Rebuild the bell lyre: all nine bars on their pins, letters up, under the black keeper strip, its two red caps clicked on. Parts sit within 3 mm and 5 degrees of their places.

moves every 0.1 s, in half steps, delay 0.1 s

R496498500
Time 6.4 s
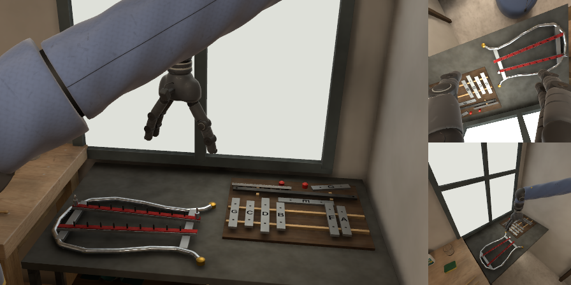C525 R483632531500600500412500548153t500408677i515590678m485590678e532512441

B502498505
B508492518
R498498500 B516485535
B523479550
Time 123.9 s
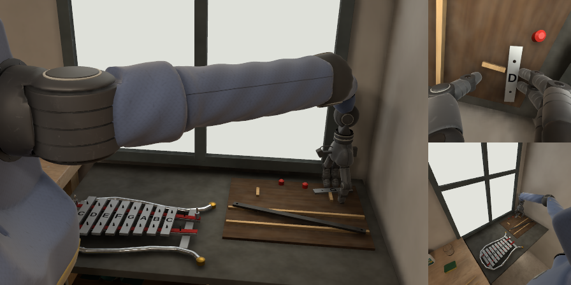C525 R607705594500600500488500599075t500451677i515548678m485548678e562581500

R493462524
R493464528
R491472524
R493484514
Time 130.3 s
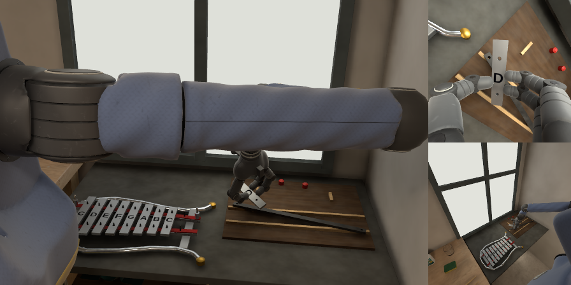C525 R533694566507594533581475553018t500477659i515517659m485517660e584584450

R490498494500502502500e499544484
R490496496502502502500e497544484
R492496496e495548484
R494496494500502500500e497542486
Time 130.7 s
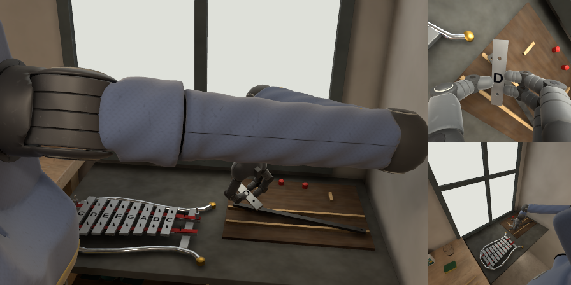C525 R531694565506594534582476551018t500477659i515517659m485517660e584593447

R498498496500502500500t500514491i500491496e498522490
hold
R498496500
hold
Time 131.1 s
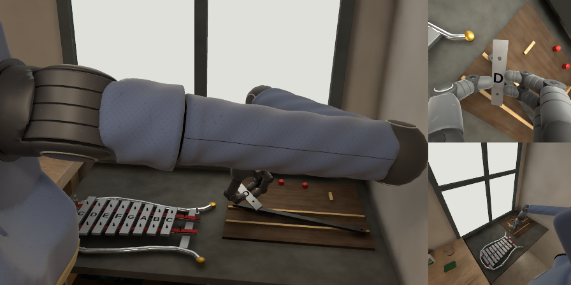C525 R531694564506594534583476551018t500477658i515517660m485517660e583599445

hold
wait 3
R494488496498488496500
R488480493496472492500
R482480491495454486500
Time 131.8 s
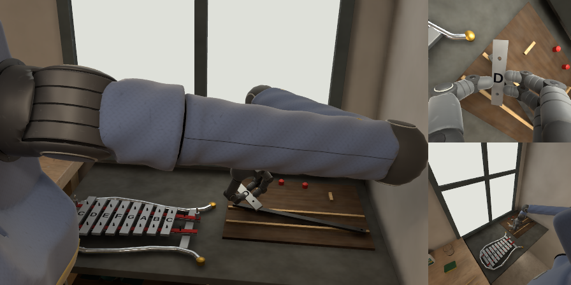C525 R531693564506594533581476553018t500477658i515517660m485517660e583598445

R476486491493436482500
R474492489491424480500
R473496487493420478500
R473498487493420478500
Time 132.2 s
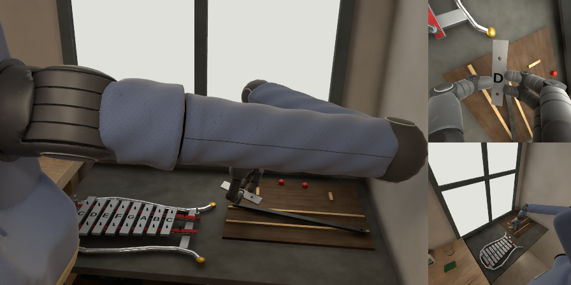C525 R527691562504595531548471583018t500477658i515517660m485517660e583598447

R473498487493420480500
R475496487493418480500e500494508
R473496487495418480500e500492508
R472496489495418482500m500490496
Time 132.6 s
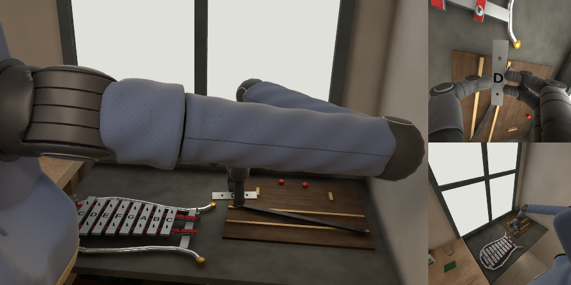C525 R522691560501596528488472595018t500477658i515517660m485517660e582598449

R473498487495418484500
R472496489497418484500
R473496487497418484500
R473496487497418484500
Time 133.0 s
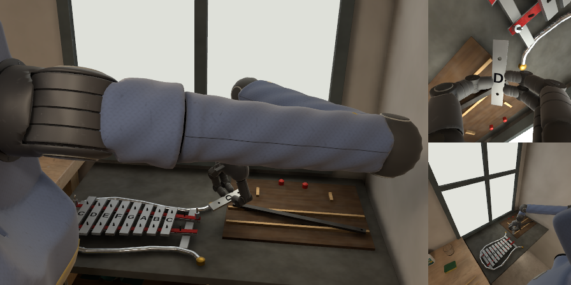C525 R516691557497597525433480572018t500477658i515518660m485517660e582598451

R474498489499418484500
R474498489501418486500e500492506
R473498487501416488500
R473496485501416488500
